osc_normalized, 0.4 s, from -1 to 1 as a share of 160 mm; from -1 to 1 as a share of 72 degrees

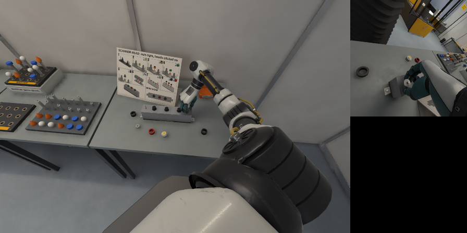R 392 -453 915, 0 1 -100, 3 100 0, 17, tips 15 30 124, 23 62 125, 5 62 125, -10 43 56, -22 42 51. Base. Head -41 53. Camera 47 -56 1539, 45 -40 -80, -66 -75 0

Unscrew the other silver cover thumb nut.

[0.004, 0.000, 0.018, -0.006, -0.002, -0.383, 0.52, 0.007, -0.120, 0.029, 0.008, 0.068, 0.012, 0.000, 0.070, 0.020, 0.000, 0.000, 0.000, 0.000, 0.000, 0.000, 0.000, 0.000, 0.000, 0.000, 0.000]
